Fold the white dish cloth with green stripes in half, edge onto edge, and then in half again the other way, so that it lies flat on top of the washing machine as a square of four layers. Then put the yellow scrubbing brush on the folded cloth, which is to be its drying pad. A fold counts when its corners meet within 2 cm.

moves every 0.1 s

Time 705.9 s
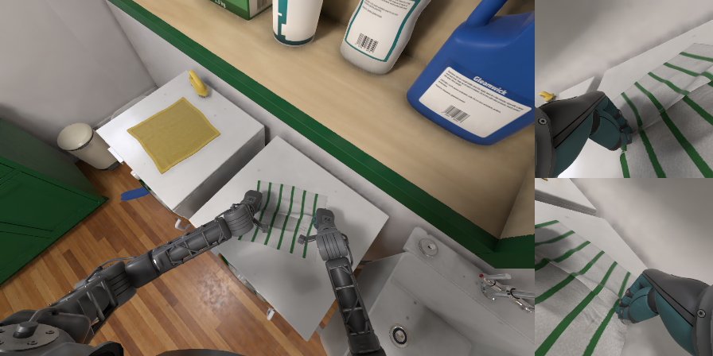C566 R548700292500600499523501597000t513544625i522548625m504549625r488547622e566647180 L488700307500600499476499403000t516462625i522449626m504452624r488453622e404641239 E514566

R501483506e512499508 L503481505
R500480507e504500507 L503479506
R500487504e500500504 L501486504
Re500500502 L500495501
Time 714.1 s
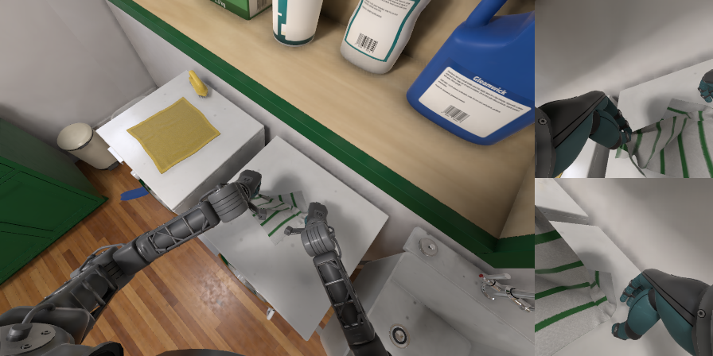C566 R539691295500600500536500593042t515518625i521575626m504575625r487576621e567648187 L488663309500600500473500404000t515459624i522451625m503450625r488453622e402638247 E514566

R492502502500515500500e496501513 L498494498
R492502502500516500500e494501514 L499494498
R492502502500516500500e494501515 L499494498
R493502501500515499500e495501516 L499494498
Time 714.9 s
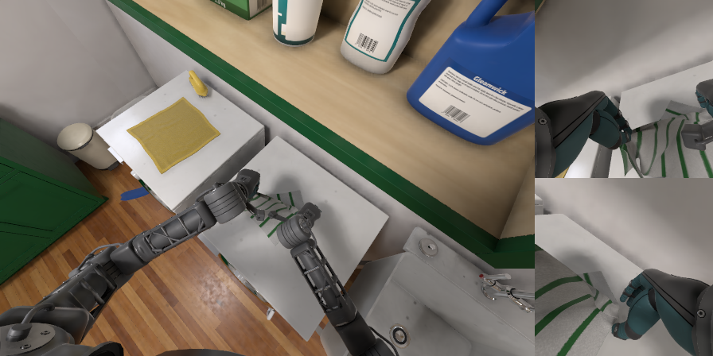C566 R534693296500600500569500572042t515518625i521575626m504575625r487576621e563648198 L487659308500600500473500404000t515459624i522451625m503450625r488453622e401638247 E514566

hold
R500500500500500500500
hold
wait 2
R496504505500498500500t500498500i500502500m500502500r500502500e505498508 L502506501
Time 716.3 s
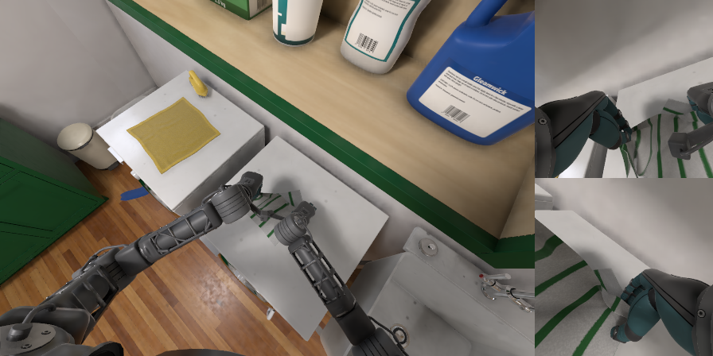C566 R531701300500600500565500576051t515514625i521580626m504580625r487581621e565647204 L489666309500600500473500404000t515459624i522451625m503450625r488453622e403638246 E514566

hold
hold
R500501500
R500504500
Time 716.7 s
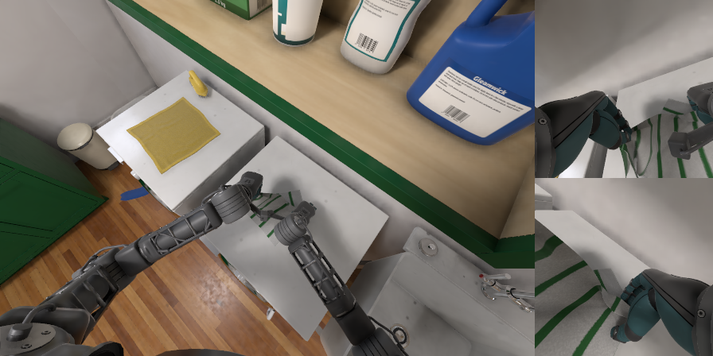C566 R531701300500600500565500576051t515514625i521580626m504580625r487581621e565647204 L489665309500600500473500404000t515459624i522451625m503450625r488453622e403638246 E514566

R500505500
R500505499i500501500
hold
Ri500502500m501501501
Rm501502501
Rt501501500
Ri500502500
Rt502488500i500515500m500516501r500512500
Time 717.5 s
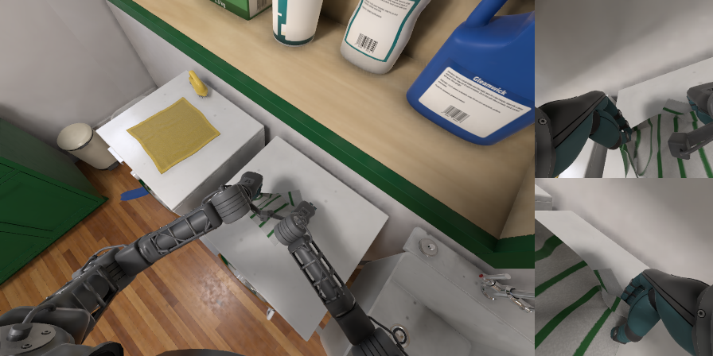C566 R531701300500600501565500576052t514513624i521580625m504579625r487581621e565647204 L489666309500600500473500404000t515459624i522451625m503450625r488453622e403638246 E514566

R500504498t502475499i500529498m500530500r500521500
R500503498t502472497i500529496m500532498r500519500
R500503498t501478494i500514497m500527497r500511500
Rt499495499i500498501m500514497r500504500
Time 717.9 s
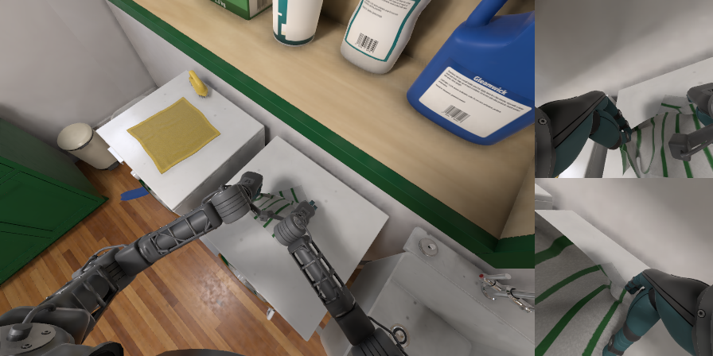C566 R531701300500600500565500576096t517486622i521609622m504612624r487601622e565647203 L489666309500600500473500404000t515459624i522451625m503450625r488453622e403638246 E514566

R500501500500500500500t499504502i500493503m500505499
R500501500t499507503m500499500
R500502500t500506502i500495501m500490502
Rt500510503i500498501m500490503r500498500
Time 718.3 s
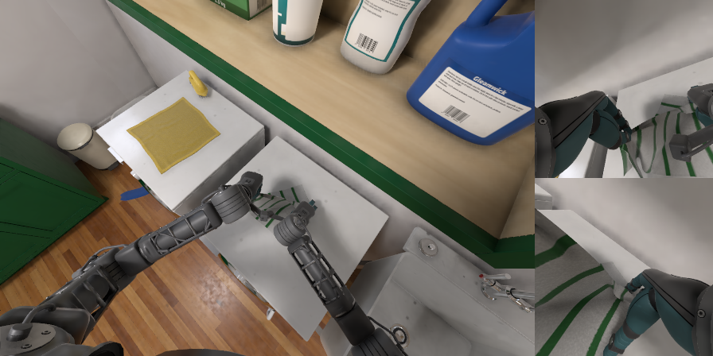C566 R531701300500600501565499576096t515488623i521604625m504614623r487603622e565647203 L489665309500600500473500404000t515459624i522451625m503450625r488453622e403638246 E514566

R500503499t500516504i500495502m500489503
Rt500521503i500492502m500490502r500497500
Rt500516502i500494501
R500504498t501513501i500497501
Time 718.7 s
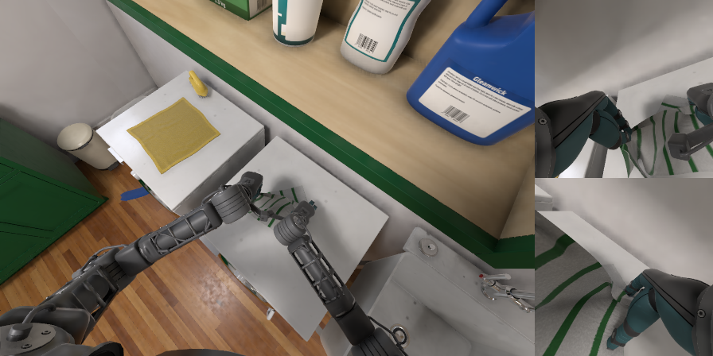C566 R531701300500600501565499576081t514503626i521595627m504603625r487600622e565647204 L489666309500600500473500404000t515459624i522451625m503450625r488453622e403638246 E514566

R500504498t501506500i500501500r500499500
R500503498t501501500i500503499r500499500
R501503498t501498499i500503499r500498500
Rt500496499i500504499m500499500 L500500500
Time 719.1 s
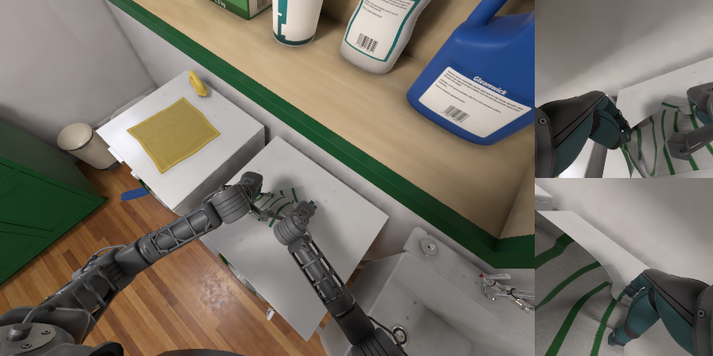C566 R531701300500600501565500576079t515505626i521595627m504602626r487599622e565647203 L489666309500600500473500404000t515459624i522451625m503450625r488453622e403638246 E514566

Rt500495499
Rr500498500
hold
Rt500498500
hold
Ri500501500m499500500
hold
Rt500499499
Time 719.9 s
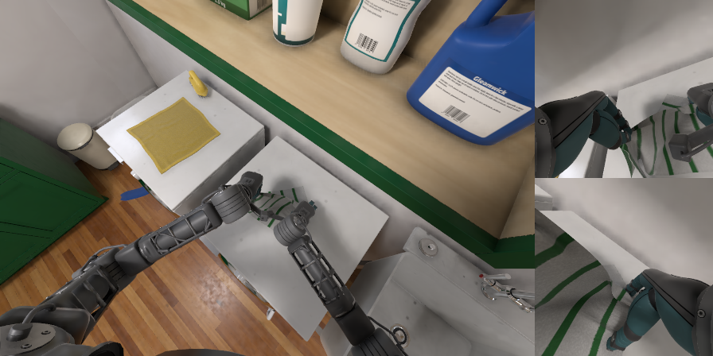C566 R531701300500600501565499576087t515499625i521600626m504602625r487596622e565647203 L489666309500600500473500404000t515459624i522451625m503450625r488453622e403638246 E514566

hold
hold
R500497499t501501501i501500500m500499501
R500493499t501508501i500496500m500497500r500499500
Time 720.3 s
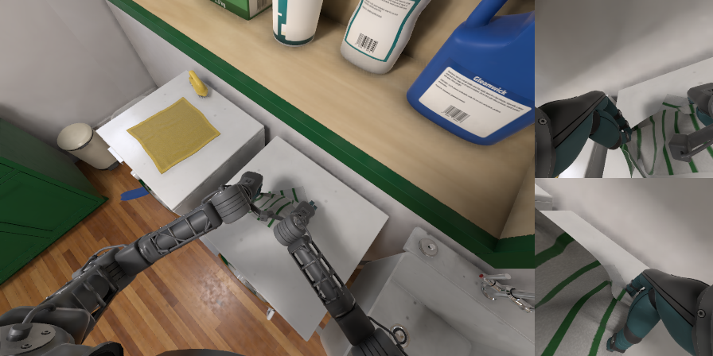C566 R531700300500600501565499576087t515499624i521600626m504602625r487596622e565647203 L489666309500600500473500404000t515459624i522451625m503450625r488453622e403638246 E514566

R500491500t501514501i500493501m500495500
R500492500t501517500i500493501m500494500
R501495502500498500500t500503499i500500498m500491500r500490500
R503498503499497500500t499499499i500503497m500488500r500488500
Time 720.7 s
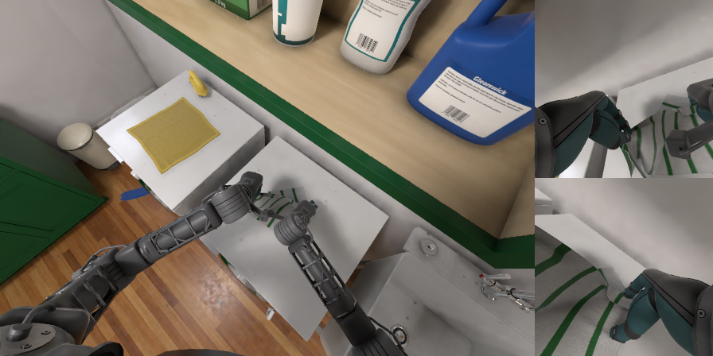C566 R531697300500600500565500576063t516514625i521589628m504595625r487594622e565647203 L489666309500600500473500404000t515459624i522451625m503450625r488453622e403638246 E514566

R504499504500496500500t499499499m500488500r500488500
R503499504500496500500i500496498m500490500r500495500
R502500504500495500500i500490500m500495500r500497500
R503500504500495500500t500502500i500499500m500499500r500499500
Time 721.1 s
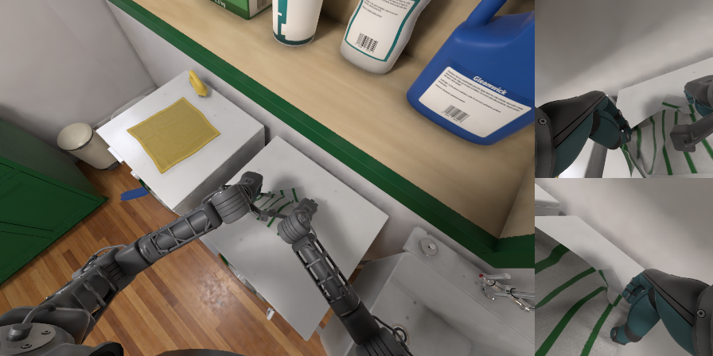C566 R532697301500600500561500579059t515512624i521589625m504583625r487583622e568647204 L489666309500600500473500404000t515459624i522451625m503450625r488453622e403638246 E514566

R504500504500496500500t501510499i500497500m500497499r500498500
R503500504499496500500t500501500m500499500r500496500
R501500503t500506500i500493500m500497500r500496500
Rt500495501i500495500m500500501r500501500
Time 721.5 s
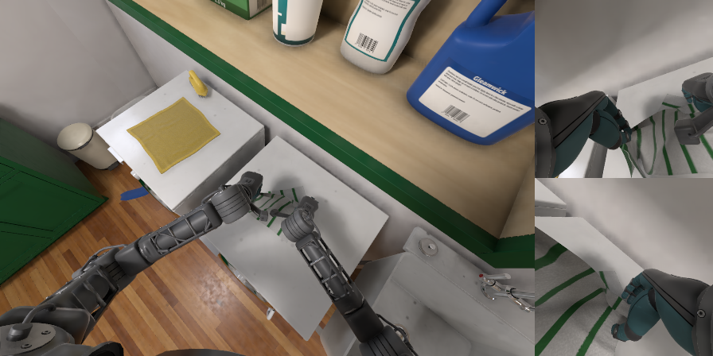C566 R533697303500600499555501583050t515517624i521584625m504580625r488579622e569646205 L489666309500600500473500404000t515459624i522451625m503450625r488453622e403638246 E514566

Ri500497500r500502500
Rm500501500
Rt500498500
R499503498
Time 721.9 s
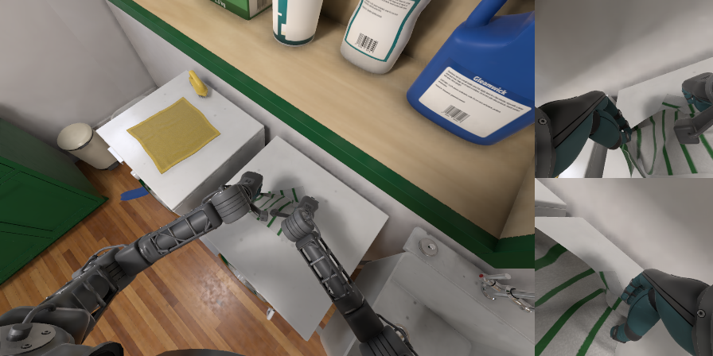C566 R533697303500600499555501583052t515513625i521580625m504580625r487581622e569646205 L489666309500600500473500404000t515459624i522451625m503450625r488453622e403638246 E514566

R498508496501500501500
R498511496
R499511498
R500509500
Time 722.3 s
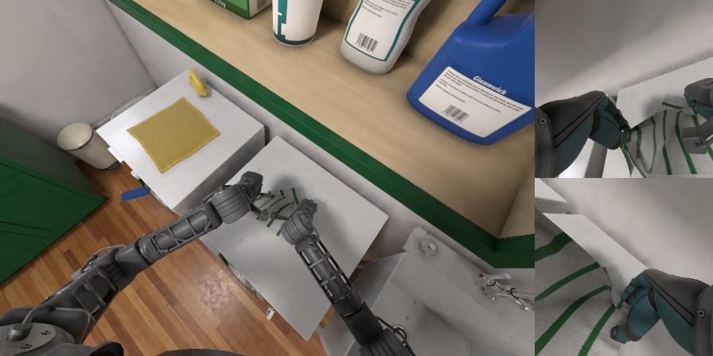C566 R533700302499600500555500583052t515513625i521581625m504580625r487581622e569647204 L489666309500600500473500404000t515459624i522451625m503450625r488453622e403638246 E514566

R500509500
hold
R500506498i501501500m500502501
Rt501503500i501502500
Rt502503500
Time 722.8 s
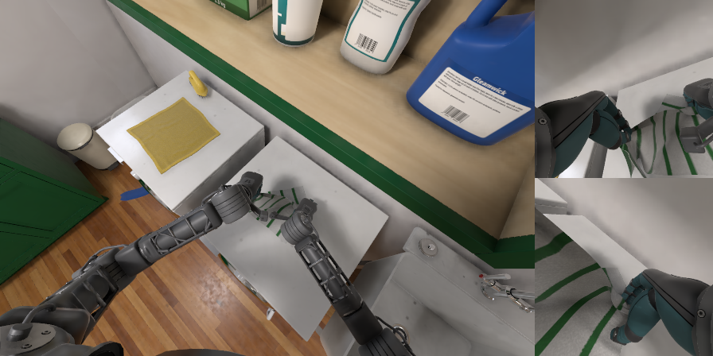C566 R533701302499600500555500583053t514512624i521580625m504580625r487581622e569647204 L489666309500600500473500404000t515459624i522451625m503450625r488453622e403638246 E514566

Rm500503501
Rt502504500
Rt502505500i500498501m500500502r500498500
R500505498t501506500i500495501m500496501r500495500
Ri500495500
R499505497t500505500i500495500m500495500r500495500
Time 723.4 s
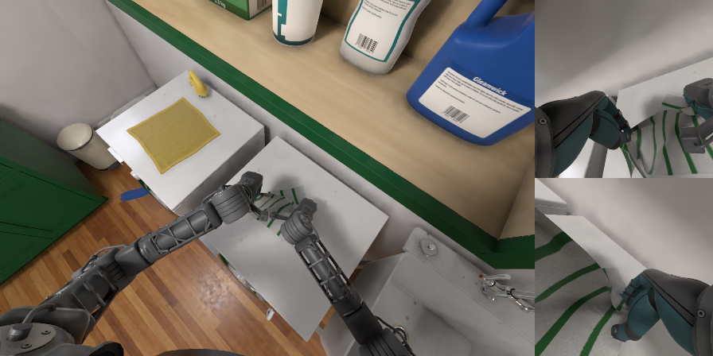C566 R533701303500600501555499583045t515516624i521577626m504577625r488576622e569647204 L489666309500600500473500404000t515459624i522451625m503450625r488453622e403638246 E514566

R499505496t500504500i500494500m500495500r500495500
Rt500504500i500495500m500495500r500495500
Rt500504500i500494500m500495500r500495500
Rt500504500i500494500m500495500r500495500
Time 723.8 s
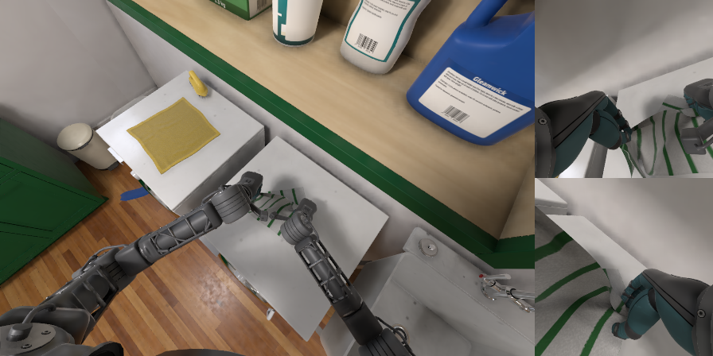C566 R533701302499600501555500583037t515520624i521572626m504570625r488570622e569647203 L489666309500600500473500404000t515459624i522451625m503450625r488453622e403638246 E514566

Rt500505500i500494500m500495500r500495500
R500504497t500505500i500494500m500495500r500495500
Rt500505500i500494500m500495500r500495500
R500505498t500505500i500494500m500495500r500495500
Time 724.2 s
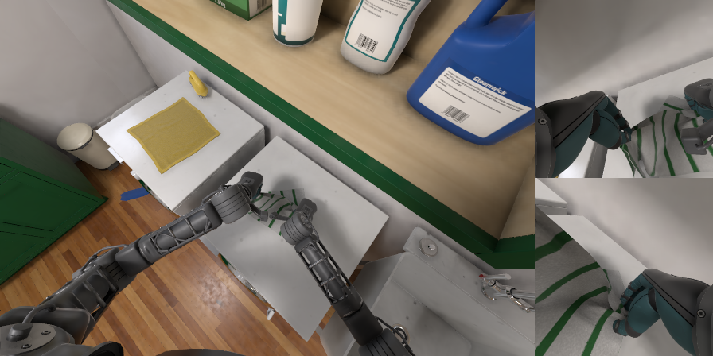C566 R533701302499600501555500583026t515524625i521566626m504564625r488564622e569647203 L489666309500600500473500404000t515459624i522451625m503450625r488453622e403638246 E514566

Rt500505500i500494500m500495500r500495500
Rt500506500i500494500m500495500r500495500
Rt500506500i500494500m500495500r500495500
Rt500506500i500494500m500495500r500495500
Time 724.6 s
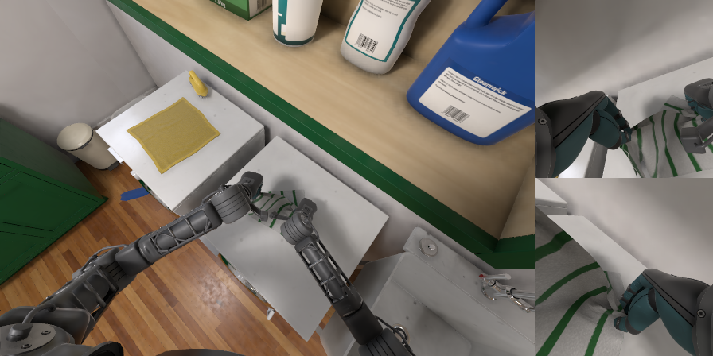C566 R533701302499600501555500583014t515529625i521559626m504558625r488558622e569647204 L489666309500600500473500404000t515459624i522451625m503450625r488453622e403638246 E514566

R500504497t500506500i500494500m500495500r500495500
Rt500506500i500493500m500495500r500495500
Rt500507499i500493499m500495500r500494500
Rt500507499i500493498m500495500r500494500
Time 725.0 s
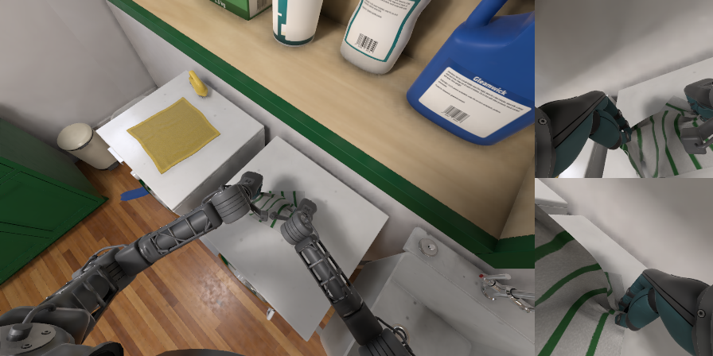C566 R533701302499600500555500583003t515534625i521552626m504553625r487552622e569647203 L489666309500600500473500404000t515459624i522451625m503450625r488453622e403638246 E514566

Rt500504499i500494498m500495500r500494500
R501505499t500502500m500495500
Rt500509498m500498499
R500504498t501516495i499491497m500497498
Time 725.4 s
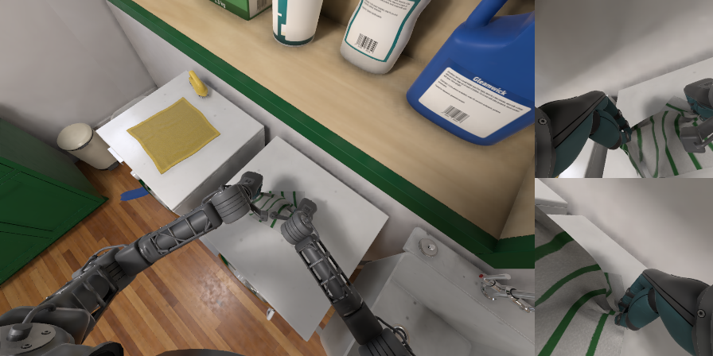C566 R533701302499600500555500583001t515534625i522551626m504549626r487547622e569647204 L489666309500600500473500404000t515459624i522451625m503450625r488453622e403638246 E514566

Rt502523492i498488495m501496497
hold
hold
hold
hold
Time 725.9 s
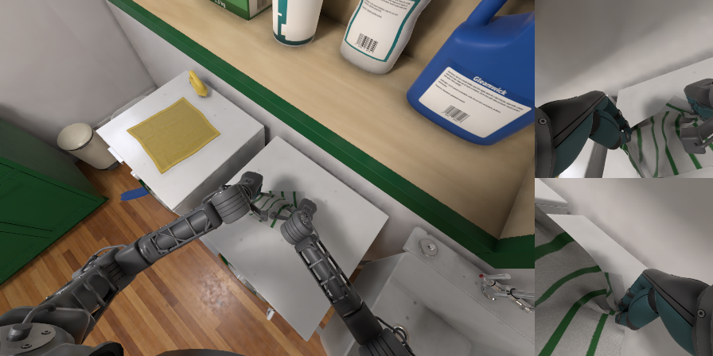C566 R533701302499600500555500583000t515535625i521551626m505550625r487547622e569647204 L489666309500600500473500404000t515459624i522451625m503450625r488453622e403638246 E514566

L503508499
L506517499
L508520499
L508517499
